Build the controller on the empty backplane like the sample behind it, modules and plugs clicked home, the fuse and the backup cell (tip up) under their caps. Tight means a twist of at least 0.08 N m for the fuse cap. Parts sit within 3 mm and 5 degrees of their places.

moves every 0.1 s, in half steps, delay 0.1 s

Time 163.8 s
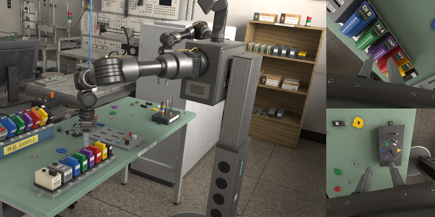C519 R512636778500600500596500472039e565544797 L429664586500600499481501598032e457569541

L551500626502452499500
L550500624500452500500
L550500624500452500500
L549500625500452500500
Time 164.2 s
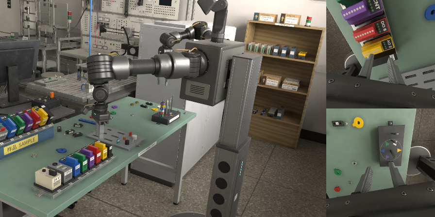C519 R512636778500600500596500472039e565544797 L441664614500600499447501585032e447570557

L550502624502454499500e461496624
L550506622502454499500e468488636
L548510619500454500500
L542526606500458500500
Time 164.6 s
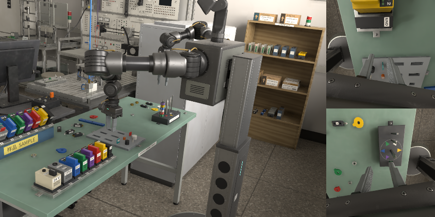C519 R512636778500600500596500472039e565544797 L449665636500600500426500567032e439570583

L536540587501466502500
L522554556501478502500
L512556527502488499500
L503538507
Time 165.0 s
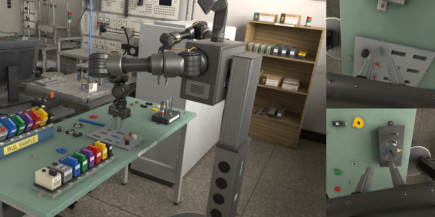C519 R512636779500600500596500472039e565544797 L457672654499600499412500547032e439577603

hold
L500500500
hold
hold
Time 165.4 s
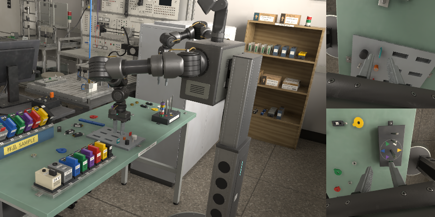C519 R512636778500600500596500472039e565544797 L457677655500600500411500545032e439580604

L500500500
L500504500
L500524500
L502544499500500500486
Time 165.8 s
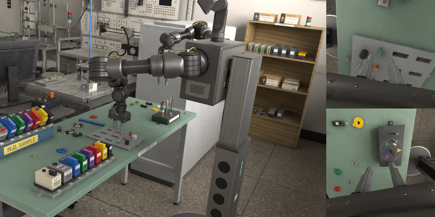C519 R512636779500600500596500472039e565544797 L457677655500600500411500546032e439581604

L501554497
L499548498
L499530498
L500512500
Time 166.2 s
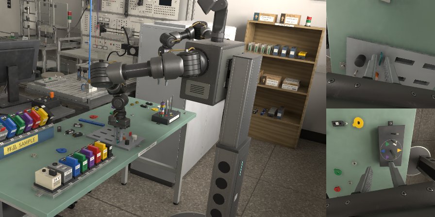C519 R512636779500600500596500472039e565544797 L457687655501600500411500546018e441587605

hold
L500498500501500502482
hold
hold
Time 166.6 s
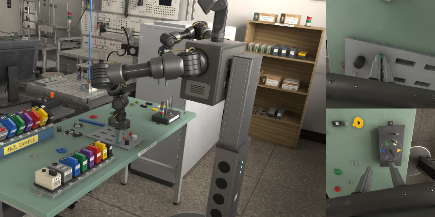C519 R512636779500600500596500472039e565544797 L457688655500600500411500546003e441588605

hold
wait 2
L500476500e495478504
L500450500
L500418500
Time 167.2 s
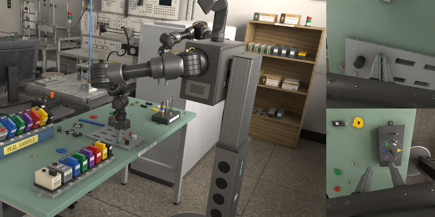C519 R512636779500600500596500472039e565544797 L457687655500600500411499546002e440587605

L501400497
L492394482e490418478
L481406458497500499500e492408458
L465430421e498424416
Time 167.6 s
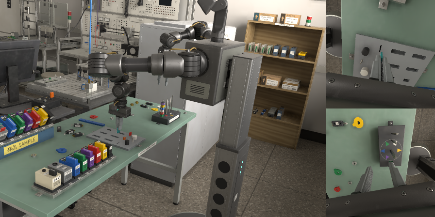C519 R512636779500600500596500472039e565544797 L457671655499600501411499546002e438574602

L455456393e508456380
L448480377e518480363
L445494371e528490365
L443496372
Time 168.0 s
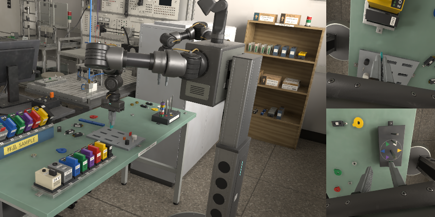C519 R512636779500600500596500472039e565544797 L449658635500600500411500546002e440563581

L446502373
L444502374
L444500374
L445500376
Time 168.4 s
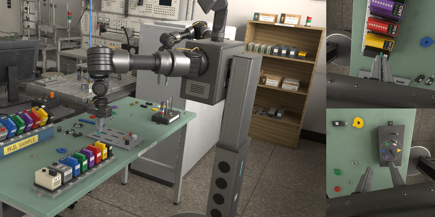C519 R512636779500600500596500472039e565543797 L437658609500600500411500546002e448563555

L444500374
L444500374
L446500373
L446500373
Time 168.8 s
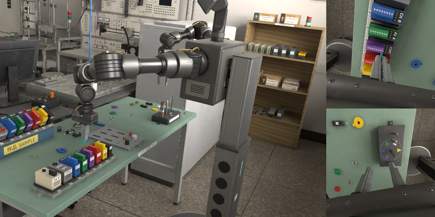C519 R512636778500600500596500472039e565543797 L426658584500600500411500546002e459564539

L446504377
L451512388
L458524405
L473542440
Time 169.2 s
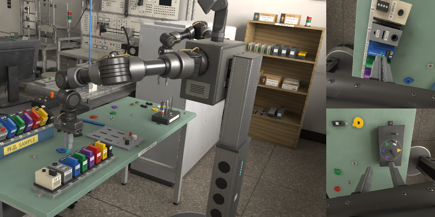C519 R512636778500600500596500472039e565543797 L415659559500600501411500545002e464566533

L487552475
L497538497
hold
L501500502
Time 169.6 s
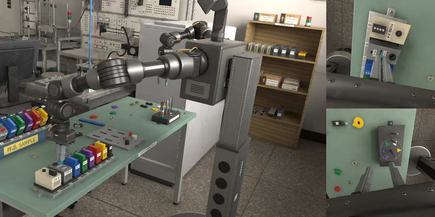C519 R512636778500600500596500472039e565543797 L412667551500600500411500546002e463569535

hold
L500500500
L500504500
L501510502502500499500
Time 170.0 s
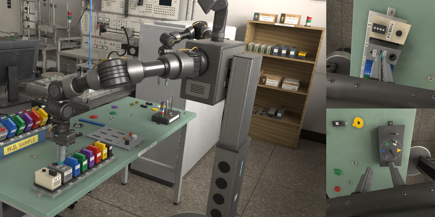C519 R512636778500600500596500472039e565543797 L412667551500600500411500546002e463569534

L501516502
L501516502
L500514500e498498505
hold
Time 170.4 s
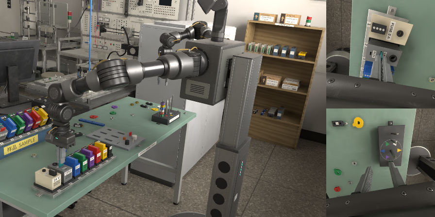C519 R512636779500600500596500472039e565543797 L412670551500600501411500546002e462570535

hold
hold
L500508500
L500514500
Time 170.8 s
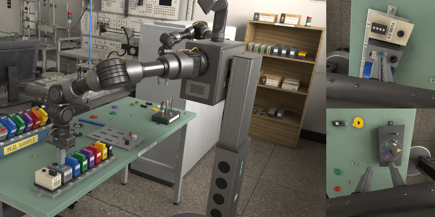C519 R512636779500600500596500472039e565544797 L412671551500600501411500546002e462569536

L500520500
L500524500
L500524500
L500528500
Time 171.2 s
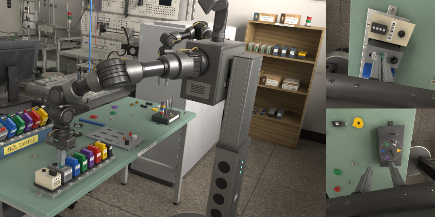C519 R512636779500600500596500472039e565544797 L412672551500600500411500545002e461570536

L500528500
L499528498
hold
hold
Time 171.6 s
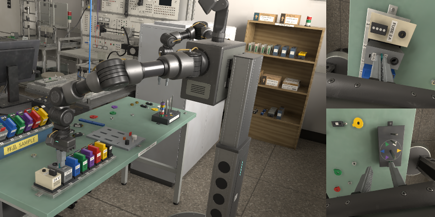C519 R512636779500600500596500472039e565544797 L412673551500600500411499545002e461570537

hold
L500510500
L500500500
L500498500
hold
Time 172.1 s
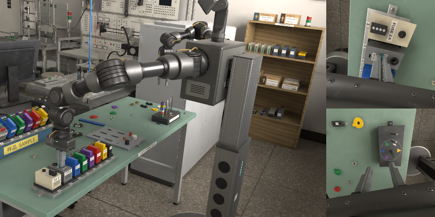C519 R512636779500600500596500472039e565544797 L412673551500600500411500545002e461570536

L500498500501500502500
hold
hold
L498500501500500500511
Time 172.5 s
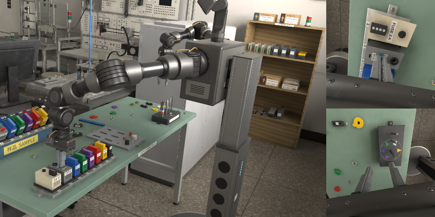C519 R512636779500600500596500472039e565544797 L412673551500600501411500546002e461570536

hold
hold
L500498500
L503476503
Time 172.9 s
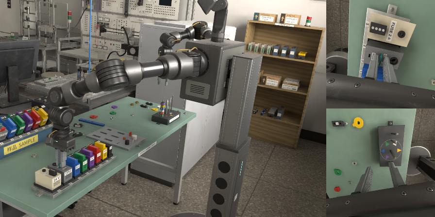C519 R512636779500600500596500472039e565544797 L411673551500600501411500546013e461570536

L509456516500500500519
L525454552
L541466593
L555482620e490488511
